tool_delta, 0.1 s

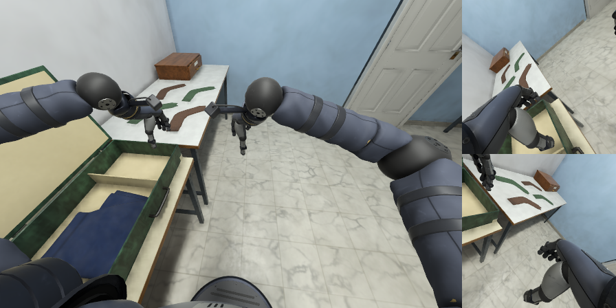R 27 332 391, 0 100 0, -21 0 98, 80, tips 15 -1 125, 21 94 125, 4 94 125, -12 95 122, -27 94 107. L -243 331 420, 0 100 0, -14 0 -99, 80, tips 15 1 124, 21 -94 126, 4 -94 126, -13 -95 122, -28 -96 107. Base. Head 10 45. Camera 615, 0 71 71, 100 0 0

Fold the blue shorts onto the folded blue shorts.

R501500500500500500501t500500500i500500500m500499500r500501500l499502499 L499500500500500500499t500499500i500500500m500501500r500500500l500501500 B500500516
